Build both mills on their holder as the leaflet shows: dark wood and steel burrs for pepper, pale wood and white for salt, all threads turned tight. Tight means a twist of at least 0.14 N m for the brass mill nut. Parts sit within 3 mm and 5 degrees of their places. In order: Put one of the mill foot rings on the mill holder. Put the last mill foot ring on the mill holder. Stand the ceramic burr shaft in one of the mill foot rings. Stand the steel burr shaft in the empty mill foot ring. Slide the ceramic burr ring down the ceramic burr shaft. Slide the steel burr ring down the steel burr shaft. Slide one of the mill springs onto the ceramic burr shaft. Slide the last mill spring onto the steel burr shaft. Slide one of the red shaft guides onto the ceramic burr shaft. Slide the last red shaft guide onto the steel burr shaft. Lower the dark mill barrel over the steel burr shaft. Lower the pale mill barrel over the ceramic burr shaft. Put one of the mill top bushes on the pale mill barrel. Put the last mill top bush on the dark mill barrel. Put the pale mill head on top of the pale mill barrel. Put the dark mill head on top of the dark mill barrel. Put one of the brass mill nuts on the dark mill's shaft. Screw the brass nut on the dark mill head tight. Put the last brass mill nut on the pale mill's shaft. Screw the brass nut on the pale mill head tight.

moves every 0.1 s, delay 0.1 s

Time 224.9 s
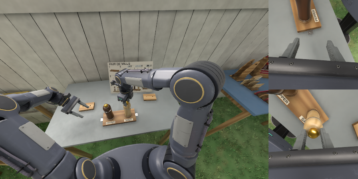C547 R484631335500600500543500590034e534538286 L412645326570570488483500402067e397556276

R501499499500496500500
R501499499500477500500
R501499499500456500500
R502500500500447501500
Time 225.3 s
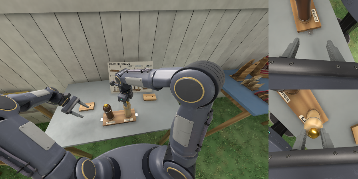C547 R484631335500600500529500596034e535538286 L412645326570570488483500402067e397556276

R502500500500446501500
R501499499500445500500
R501499498500445500500
R501499499500445500500
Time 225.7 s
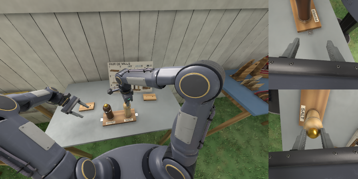C547 R484631335500600500449500586034e539539290 L412645326570570488483500402067e397556276

R501499499500445500500
R501500499500445500500
R501500499500444500500
R501500499500445500500
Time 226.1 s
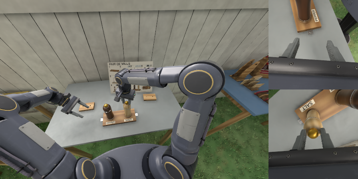C547 R484631335500600500402500521034e543540294 L412645326570570488483500402067e397556276

R501499499500445500500e510507512
R501499499500444500500
R501500500500445500500
R501500499500445500500
